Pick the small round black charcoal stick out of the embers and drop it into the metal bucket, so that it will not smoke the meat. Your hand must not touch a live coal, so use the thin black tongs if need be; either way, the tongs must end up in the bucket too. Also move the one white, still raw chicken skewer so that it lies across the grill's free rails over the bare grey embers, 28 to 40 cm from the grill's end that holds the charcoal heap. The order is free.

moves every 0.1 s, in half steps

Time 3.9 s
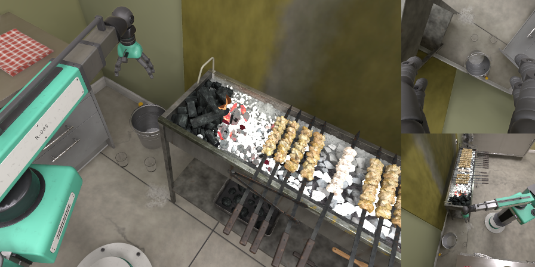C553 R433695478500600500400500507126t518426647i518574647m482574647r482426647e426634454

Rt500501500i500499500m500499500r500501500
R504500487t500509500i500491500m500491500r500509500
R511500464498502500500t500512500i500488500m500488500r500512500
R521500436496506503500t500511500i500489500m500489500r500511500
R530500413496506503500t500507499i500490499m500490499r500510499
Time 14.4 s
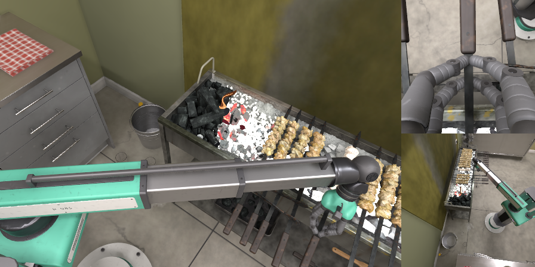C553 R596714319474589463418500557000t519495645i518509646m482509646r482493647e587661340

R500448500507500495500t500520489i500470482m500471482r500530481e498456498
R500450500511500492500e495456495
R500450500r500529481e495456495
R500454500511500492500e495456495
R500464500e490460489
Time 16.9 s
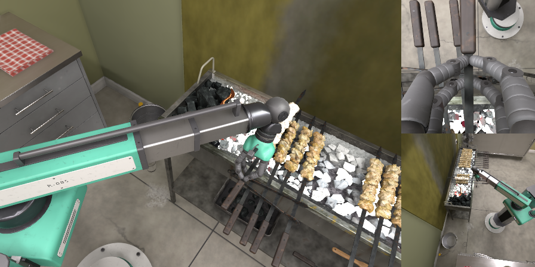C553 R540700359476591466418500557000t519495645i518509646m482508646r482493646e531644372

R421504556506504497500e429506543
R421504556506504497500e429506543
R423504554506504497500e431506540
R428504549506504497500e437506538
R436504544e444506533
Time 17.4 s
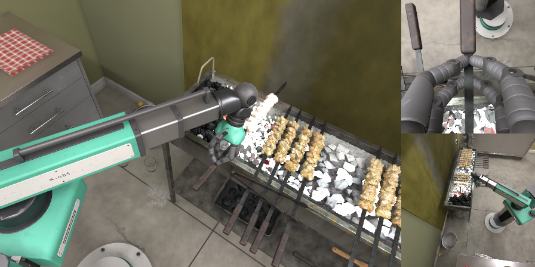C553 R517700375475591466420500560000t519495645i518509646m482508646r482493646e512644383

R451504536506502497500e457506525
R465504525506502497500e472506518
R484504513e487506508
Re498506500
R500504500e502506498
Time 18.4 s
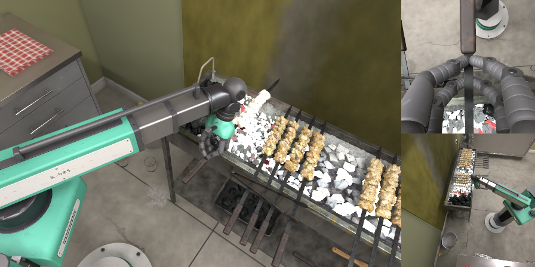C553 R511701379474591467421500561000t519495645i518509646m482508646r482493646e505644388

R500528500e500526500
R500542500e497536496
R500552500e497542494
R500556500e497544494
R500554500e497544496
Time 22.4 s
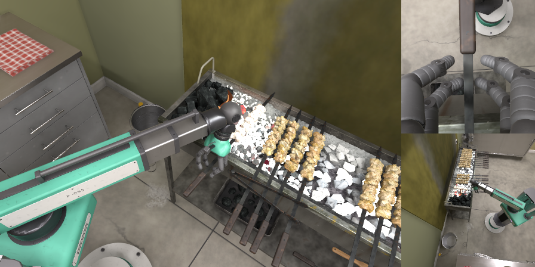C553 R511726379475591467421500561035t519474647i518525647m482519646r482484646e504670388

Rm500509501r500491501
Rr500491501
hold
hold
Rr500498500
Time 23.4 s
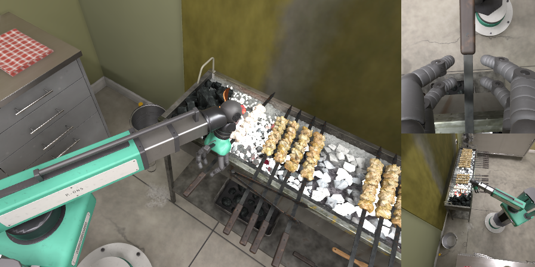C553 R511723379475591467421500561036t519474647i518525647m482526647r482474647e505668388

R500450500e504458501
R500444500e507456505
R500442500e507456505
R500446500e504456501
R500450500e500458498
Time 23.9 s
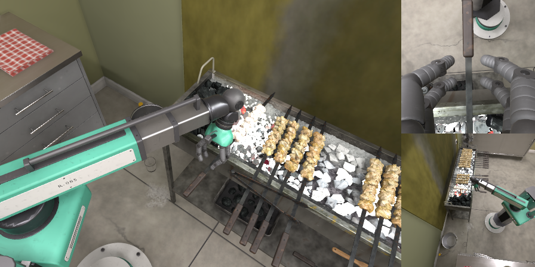C553 R511710379474590466421500561036t519474647i518525647m482526647r482474647e505656388

R500460500e495458493
hold
hold
hold
hold
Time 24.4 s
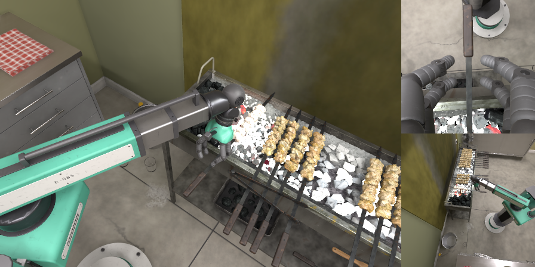C553 R511706379475591467421500561036t519474647i518525647m482526647r482474647e505651388

hold
R507500495500508498500t500493500i500507500m500507500r500493500
R519502489499514492500t500485500i500516500m500515500r500485500
R530506481500522488500i500514500
R535506479500528486500
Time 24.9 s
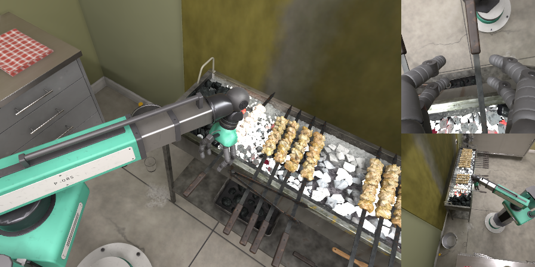C553 R516707376476592470430505571062t519460647i518539647m482539647r482461647e507651385

R539506476500532484500
R541508476500532484500
R539506476500532484500
R539506478500532486500
R539506478502532486500
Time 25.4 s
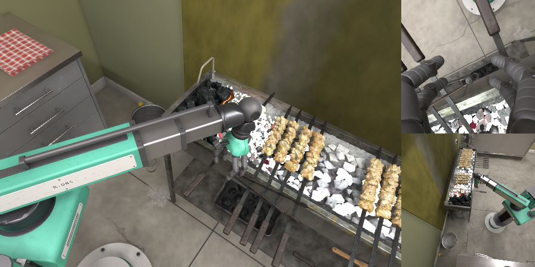C553 R527709370481595477456513589065t519459647i518540647m482541647r482459647e514651376

R539506476502532486500
R539504476502532486500
R539504476502534488500
R541504476502534488500
R539506476502532488500
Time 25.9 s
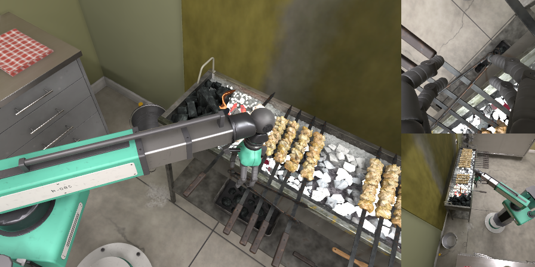C553 R537710365487598483485515598065t519459647i518540647m482541647r482459647e521650367

R539504476502532490500
R539504478504534489500
R539504478504534489500
R539504476504534489500
R539502476505534491500
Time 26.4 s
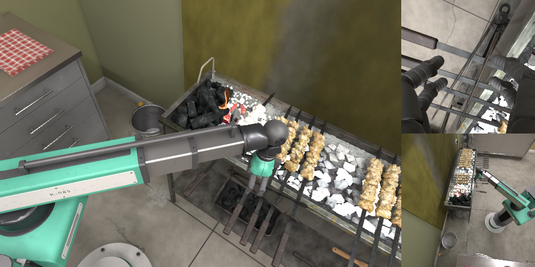C553 R548712358492599491519511598065t519459647i518540647m482541647r482459647e528651358

R539502476505532491500
R539500476505532491500
R539500476505534493500
R535502479505532493500
R532502481505528493500
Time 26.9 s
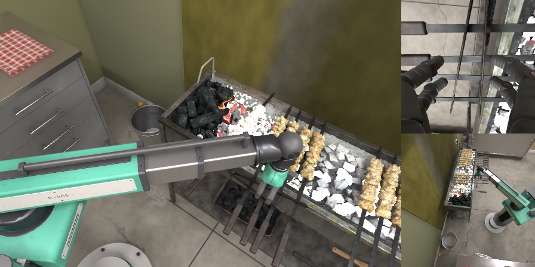C553 R560712352498600498551503586065t519459647i518540647m482541647r482459647e536650349

R524500486505520495500
R519500489504514497500
R509500495502508498500
hold
hold
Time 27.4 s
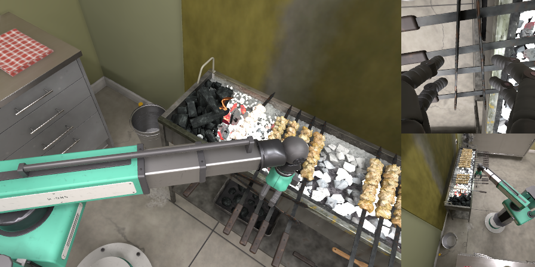C553 R563712350500600500559500581065t519459647i518540647m482541647r482459647e538651346

R495500505
R491500509
hold
R498500502
hold
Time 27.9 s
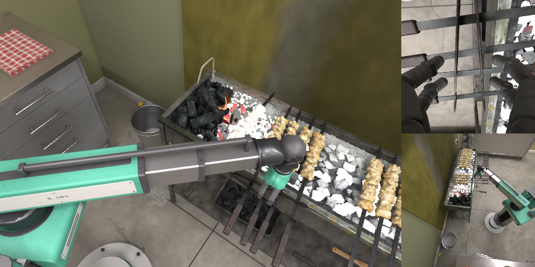C553 R562712351500600500559500581065t519459647i518540647m482541647r482459647e537651347

hold
R500504500
R500518500e500518500
R500534500e500534500
R500542500e500542500
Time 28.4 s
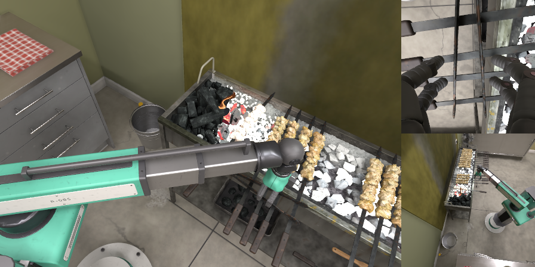C553 R562717351500600500559500581065t519459647i518540647m482541647r482459647e537654347

R500540500e500540500
R500528500e500528500
hold
hold
hold
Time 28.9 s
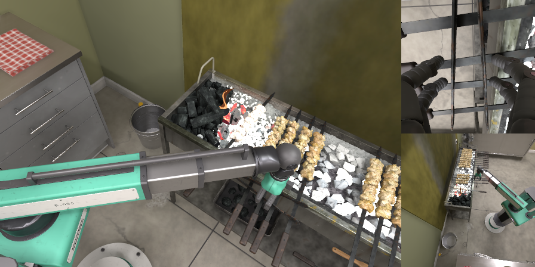C553 R562722351500600500559500581065t519459647i518541647m482541647r482459647e537660347

hold
Rt500502500i500498500m500498500r500502500
Rt500505500i500495500m500495500r500505500
hold
Rt500505500i500495500m500495500r500505500
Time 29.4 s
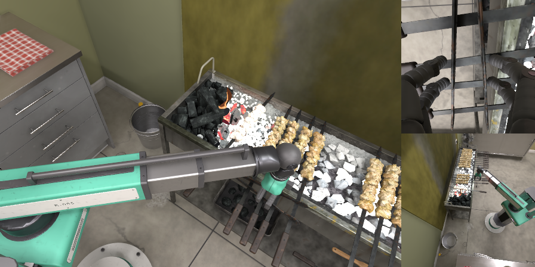C553 R562722351500600500559500581057t519463647i518536647m482537647r482463647e537660347

Rt500505500i500495500m500495500r500505500
Rt500506500i500495500m500495500r500505500
Rt500506500i500495500m500495500r500505500
Rt500506500i500495500m500499500r500501500
Rt500506500i500495500r500500499
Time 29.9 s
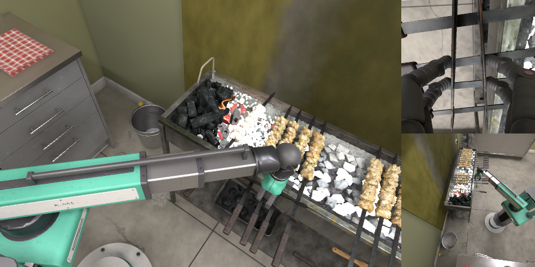C553 R562722351500600500559500581042t519471647i518530647m482534647r482467647e537660347

Rt500501500i500499500
Rt500504498i500495498m500493498r500506499
Rt500506498i500493498m500490498r500508499
hold
Rt500505499i500494499m500494499r500506499
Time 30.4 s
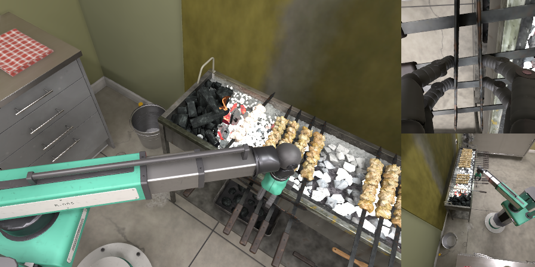C553 R562722351500600500559500581034t519476646i518526646m482528646r482472646e537660347

Rt500504499
hold
hold
R500498500
R500486500e500486500
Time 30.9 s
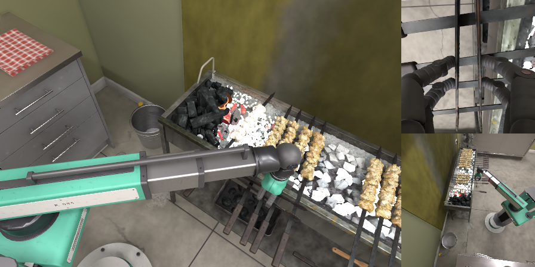C553 R562721351500600500559500581032t519477646i518524646m482527646r482473645e537660347

R500470500e500470500
R500456500e500460500
R500448500e500456500
R500446500e500456500
R500452498e500456500
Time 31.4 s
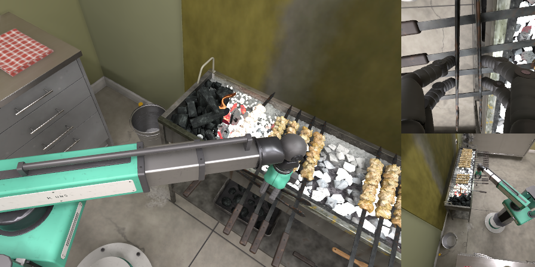C553 R562710351500600500559500581031t519477646i518524646m482527646r482473645e537650347

R500466498e500468500
R500486500
hold
Rm500498500
hold
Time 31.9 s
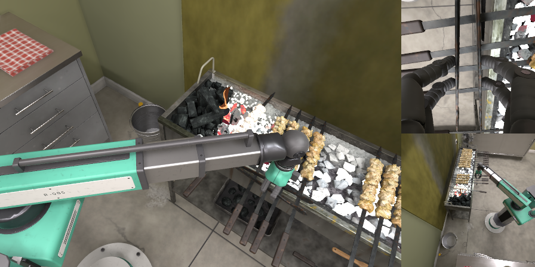C553 R562707351500600500559500581031t519477646i518524646m482527646r482473645e537645347

hold
R493500509507502503500
R487498518513506508500i500497500
R478496528520508513500t500502500
R473492536527510516500m500499500
